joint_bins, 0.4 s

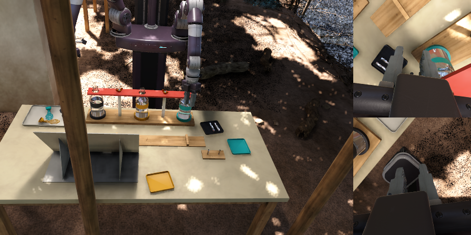R joints 43 24 23 106 0 28 -8, 324 -435 243, 0 0 -100, -59 -81 0, 24. L joints 2 52 3 96 2 17 -53, 549 204 188, 22 0 -98, -74 -66 -16, 30. Torso joints 777. Base. Camera 1772 -53 1071, -77 13 -62, 8 99 10

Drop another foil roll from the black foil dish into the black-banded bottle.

128 128 128 128 128 128 128 65 155 158 124 95 129 155 188 81 128 128 128 128
